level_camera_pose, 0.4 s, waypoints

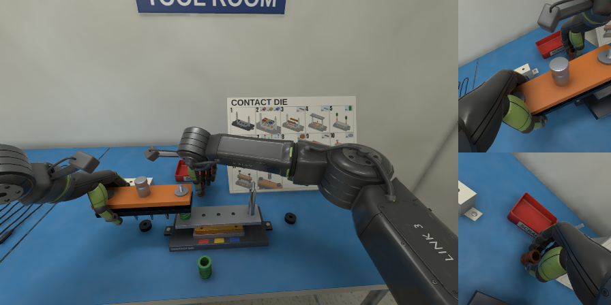R -91 391 461, 1 100 -1, -6 1 100, 23, tips 15 27 124, 21 64 126, 4 65 126, -13 57 122, -27 59 109. L -244 338 316, 29 96 3, 6 1 -100, 35, tips 15 -17 124, 21 -72 125, 4 -62 126, -12 -64 121, -28 -64 109. Base. Camera 425, 0 51 86, 100 0 0
R477598365501600499494501600023t500500500i500500500m500500500r500500500l500500500 L439584329529596503506501400035t500500500i500500500m500500500r500500500l500500500 B500500500

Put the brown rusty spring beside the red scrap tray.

R477598365501600500494500600037t500493500i500509500m500509500r500516500l500515501 L439583329529596503506501400020t502479496i500509498m500506498r500504499
